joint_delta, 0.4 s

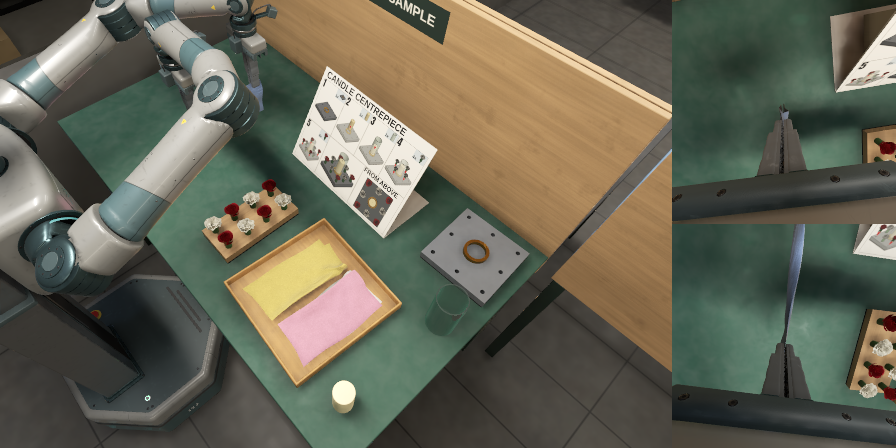R joints 115 5 -98 95 -66 83 -91, 512 90 201, 0 0 -100, -4 -100 0, 2. L joints 102 15 -87 65 -82 100 -131, 719 86 201, 0 0 -100, -4 -100 0, 2. Torso joints 593. Base. Camera 177 -864 1078, 37 40 -84, 74 -67 1

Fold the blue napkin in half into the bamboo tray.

R544500520572538487587498 L519537521625537521583498 B500500500
